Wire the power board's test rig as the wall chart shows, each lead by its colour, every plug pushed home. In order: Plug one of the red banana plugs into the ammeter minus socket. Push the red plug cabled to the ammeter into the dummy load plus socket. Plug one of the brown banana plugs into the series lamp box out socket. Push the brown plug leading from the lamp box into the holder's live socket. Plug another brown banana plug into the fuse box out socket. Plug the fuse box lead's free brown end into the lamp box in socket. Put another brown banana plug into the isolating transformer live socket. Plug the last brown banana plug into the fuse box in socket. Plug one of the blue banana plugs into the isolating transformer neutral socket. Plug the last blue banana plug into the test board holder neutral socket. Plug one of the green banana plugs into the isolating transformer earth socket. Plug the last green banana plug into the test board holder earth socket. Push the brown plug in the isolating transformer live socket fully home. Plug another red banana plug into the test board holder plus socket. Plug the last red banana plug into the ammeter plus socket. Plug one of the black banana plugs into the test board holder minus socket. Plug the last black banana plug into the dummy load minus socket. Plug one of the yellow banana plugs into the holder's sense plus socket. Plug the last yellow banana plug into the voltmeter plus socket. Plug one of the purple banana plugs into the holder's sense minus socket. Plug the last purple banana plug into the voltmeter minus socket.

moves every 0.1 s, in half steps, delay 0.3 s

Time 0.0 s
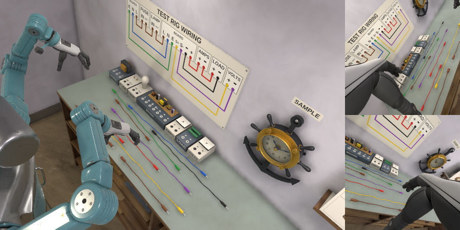C547 R477707404500600500596500529096t515488623i521606624m504606625e472667326 L417693489500600500404500471096t515512623i521394624m504394625e352702491

hold
Rm500498500
Ri498500500m500481499
Ri496500500m500456485
Ri495500500m501445462
Rm502459456
Ri498500500m502482469
Rm501496487
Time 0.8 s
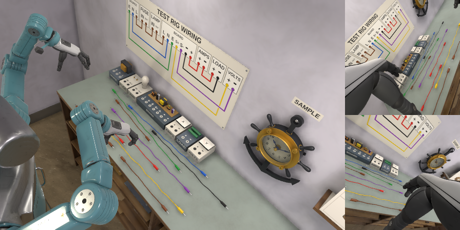C547 R477707404500600500596500529086t515488623i518605624m504572617e472667326 L417693489500600500404500471096t515512623i521394624m504394625e352702491

Rm500499494
Rm500500495
Lm500502500
Li498500500m500519499
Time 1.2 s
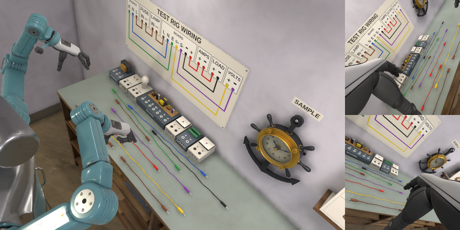C547 R477707404500600500596500529072t515488623i516605624m506544578e472667326 L417693489500600500404500471096t515512623i521394624m504394625e352702491

Li496500500m500544485
Li495500500m501555462
Lm502541456
Li498500500m502518469
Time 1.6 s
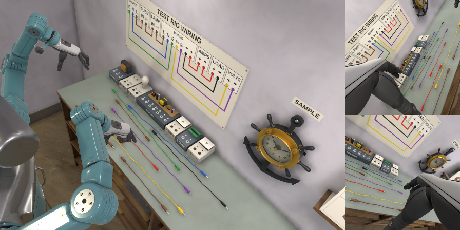C547 R477707404500600500596500529072t515488623i516605624m506544574e472667326 L417693489500600500404500471096t515512623i520394624m504406625e352702491

Lm501504487
Lm500501494
Lm500500495
R498494500 L498494500
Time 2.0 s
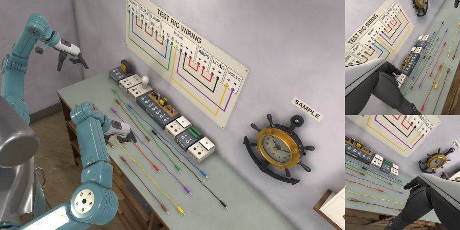C547 R477707404500600500596500529072t515488623i516605624m506544574e472667326 L417693489500600500404500471071t515512623i516395624m506456580e352702491

R498480500e494484499 L496480499e504486501
R496462499500500498500e488470497 L496464499500500498500e503470503
R496450499e486462497 L496452499e504460501
R498460500e488466497 L498460500e500462500
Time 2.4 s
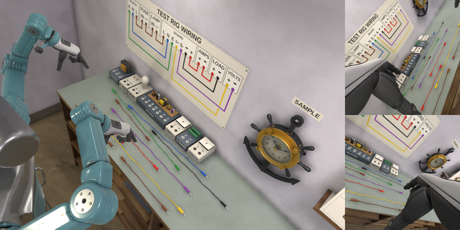C547 R477706404500600500596500529072t515488623i516605624m506544574e472667326 L417692489500600500404500471072t515512623i516395624m506456574e352702491

R502468500e492470498 L502468500e496464499
R502470500e492470498 L502468500e496464499
R500468500e490468498 L500466500e494464499
R500468500e490468498 L500468500e494462499
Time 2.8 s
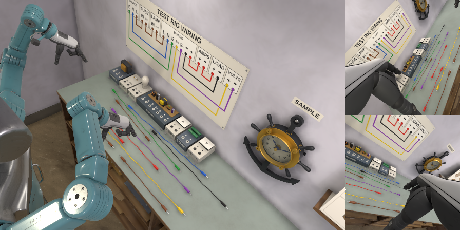C547 R476697404501600500596499529072t515488623i516605624m506544574e469660326 L416683489501600500404501471072t515512623i516394624m506456574e353694492

R500468500e492468498 L502470500e492462498
R502468500e492466498 L502468500e492460498
R502468500e492466498 L502466500500500500500e492460498
R502478500500500502500e494470499 L502476500e490466498
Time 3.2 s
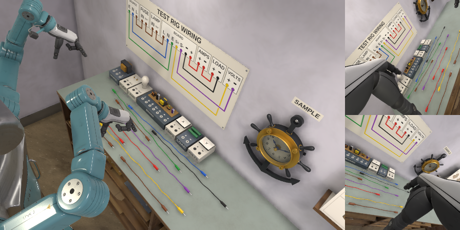C547 R476690404501600500596499529072t515488623i516605624m506544574e467653325 L416676489501600500404501471072t515512623i516394624m506457574e352687491

R504494501 L504492501500500502500e492482500
Le498496501
hold
hold
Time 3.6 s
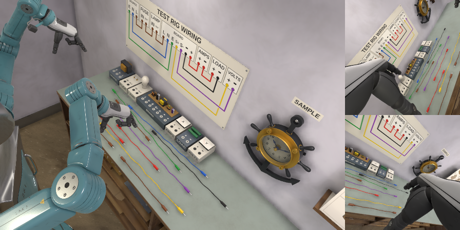C547 R477684404500600500596500529072t515488623i516605624m506544574e465646325 L416670489500600500404500471072t515512623i516394624m506456574e350679491

hold
B501499501
B506495507
B515487516
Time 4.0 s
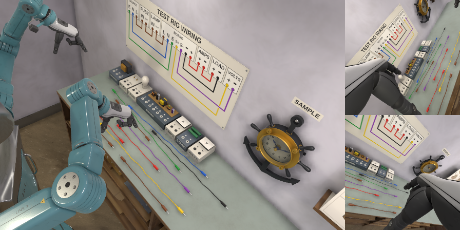C547 R477685404500600500596500529072t515488623i516605624m506544574e465646325 L417670489500600500404500471072t515512623i516394624m506457574e350678491

B524479527
B532473536
B539468543
B545464548
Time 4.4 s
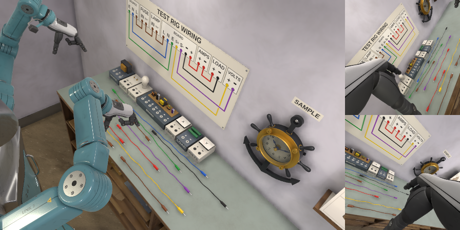C547 R480685406500600500595500532072t515488623i516605624m506544574e470646325 L417670488500600500405500468072t515512623i516394624m506457574e350678489

B548461552
B549460554
B549460554
B547462551
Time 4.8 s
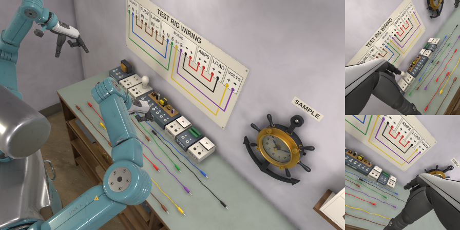C547 R494685412500600500589500545072t515488623i516605624m506544574e492646331 L420670485500600500410500455072t515512623i516394624m506457574e353678477

B542466546
B536471540
B529476533
B521482523
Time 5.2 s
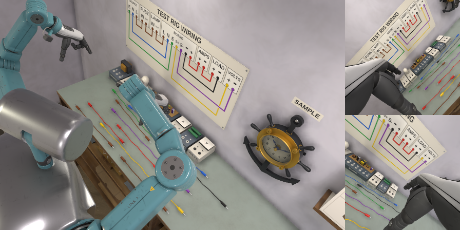C547 R509685421500600500581500559072t515488623i516605624m506544574e521646341 L425670482500600500419500442072t515512623i516394624m506456574e360678463

B511490513
hold
hold
hold
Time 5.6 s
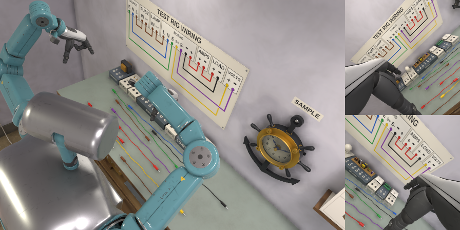C547 R517685428500600500575500566072t515488623i516605624m506544574e538646351 L428670480500600500424500434072t515512623i516394624m506456574e365678455

hold
hold
hold
L498500500
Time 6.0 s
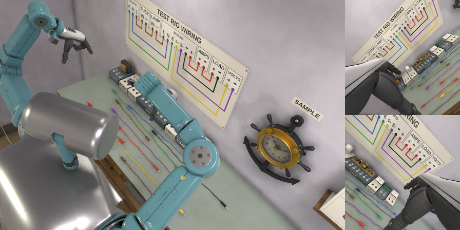C547 R516685428500600500575500566072t515488623i516605624m506544574e539646351 L426670480500600500425500434072t515512623i516394624m506457574e365678454

hold
hold
hold
R496504501501500506500
R487514503504504517500
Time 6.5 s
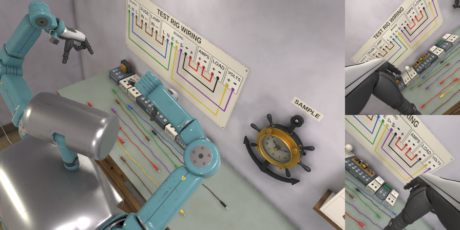C547 R517685428500600500575500566072t515488623i516605624m506544574e539646351 L427670480500600500425500434072t515512623i516394624m506456574e365678454

R479524503507506531500e516514496
R466530504508510543500e521516489
R454534503509516558500e528526488
R444534503507522574500e535536484
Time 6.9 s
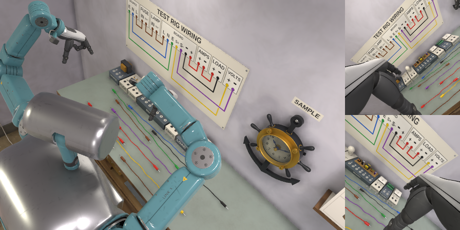C547 R514687429491600502576505565072t515488623i516605624m506544574e540647351 L427670480500600500425500434072t515512623i516394624m506457574e365678454

R438526501505530588500e541542477
R434514500500540599500e544550474
R436496499494550610500e544556472
R447480499485556622500e543560467
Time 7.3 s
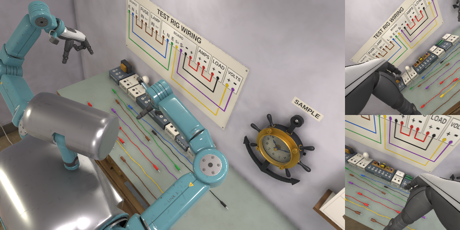C547 R502693430449585511574537556072t515488623i516605624m506544574e545652349 L427670480500600500425500434072t515512623i516394624m506456574e365678454

R468468503474562632500e543564459
R496460507462568637500e540570456
R526456511451570642500e538574447
R557466512443570647500e532576444
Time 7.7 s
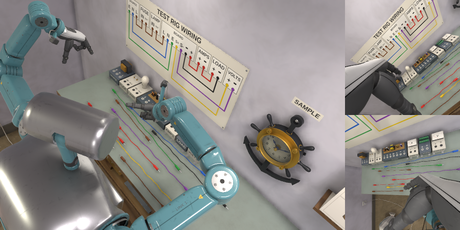C547 R488689431410524537535589528072t515488623i516605624m506544574e554663343 L427670480500600500425500434072t515512623i516394624m506457574e365678454

R585484515437568649500e527574441
R608508512434566651500
R620536505433562648500
R625564494436560645500
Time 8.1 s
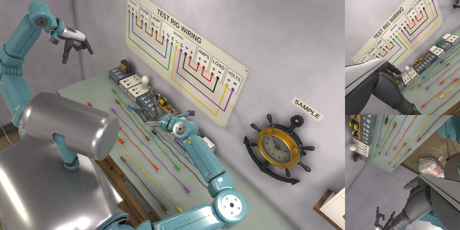C547 R498679435452466581441581499072t515488623i516606624m506544574e562678332 L427670480500600500425500434072t515512623i516394624m506456574e365678454

R620588482439558639500
R610606469443558630500e501548438
R595612457450556620500e498538442
R576614449455554606500e495532445
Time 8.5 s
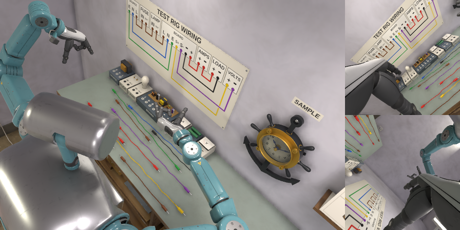C547 R526690436521499598403489521072t515488623i516606624m506544574e565692319 L427670480500600500425500434072t515512623i516394624m506457574e365678454

R559610442461550593500e493526451
R543598443466546578500e494520457
R532584446472540565500e494518466
R519568455477532550500e496510474
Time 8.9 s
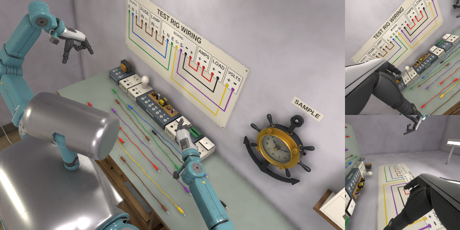C547 R545716425532557575456439566072t515488623i516606624m506544574e565701306 L427670480500600500425500434072t515512623i516394624m506457574e365678454

R512548466484524533500
R507528479491516518500
R502512490496506509500
hold
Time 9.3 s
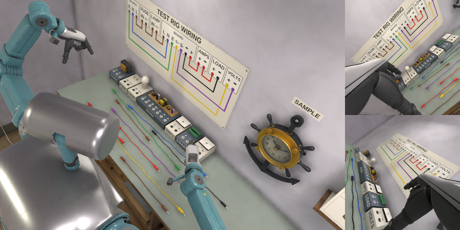C547 R550733414519582555503444583072t515488623i516606624m506544574e564705298 L427670480500600500425500434072t515512623i516394624m506457574e365678454

hold
hold
R498504501498502500500t500504501i500496501 L507512496500504498500t500496501i500504501
R493508504498506501500t500510501i500491501 L516528492503510495500t500490501i500509501
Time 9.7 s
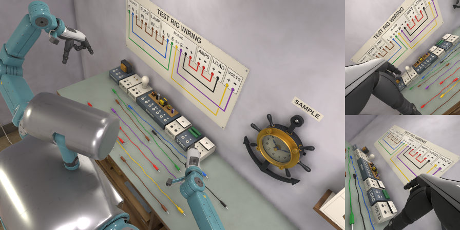C547 R551736411516584551511447584072t515488623i516606624m506544574e563705297 L427670480500600500425500434072t515512623i516394624m506456574e365678454

R484514506495508503500t500511501i500488501 L526552486505520489500t500489501i500512501
R480518507495510505500t500511500i499487496 L535570482508528485500t500487500i500513500
R475522508492512506500t500511495i499487489 L543580477508530483500t500488500i500513500
R475524508492514506500t500512488i501487483 L547584477508532483500t500488500i500513500
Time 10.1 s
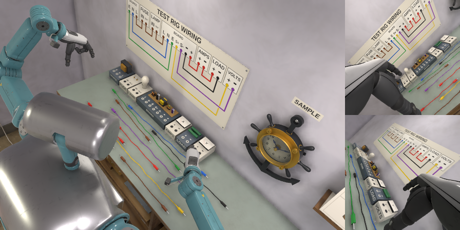C547 R550737412516585550513448584061t515495624i516598625m506544574e563706298 L429674479503600501421503438061t515505624i516402625m506457574e364680454

R475524510492514506500t500512484i501489487 L547588477509534482500t500486500i500513500
R475524510490514506500t500509487i501490493 L545588476509534482500t500488500i500512500e472550456
R477524511490514506500t501510492i501490498 L545588476509534482500t500490500i500511500
R475524510492514506500t501510497i501490500 L547588477509534482500t500491500i500504500
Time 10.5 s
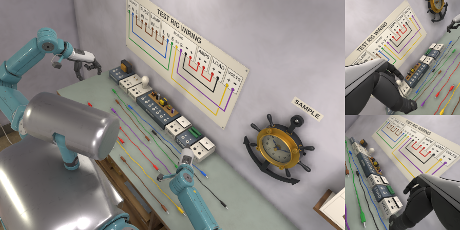C547 R545742413517588544523453585036t516511617i516579611m506544574e562710304 L439691475515599505411516458038t515491624i516418625m506457574e358692447

R475524510492514506500t502510499i501495500 L547588477509532482500t500497500i500504500
R477524511492512506500t501506500i500500499e489514538 L546588478509532482500t500497500i499502500
R477524511492512506500t500500499i501496498m500500499e489512538 L546588478509534482500i500503500
R475524510490514506500t499497500i500498500m500500501 L546588478509534482500t501487497i501512497m500500498
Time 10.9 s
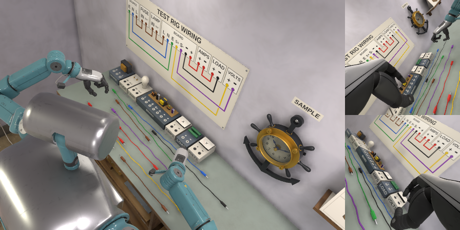C547 R540748415517592536534460585018t517523606i517567608m506544574e560715311 L449710469529595506406530482020t515478624i516429625m506457574e353701439

R475524508490514506500t500501500i500498501m500500501 L546588478509532482500t500498500i500502500m500500501
R477524509492514506500 L546584480510532484500t501489497i501510497m500500499
R477522509492514506500t501504500 L547572487514532487500t499505501i499494501m500500501
R479522509492514506500t500505498i501494498m500500499 L547556493516530492500e537502542
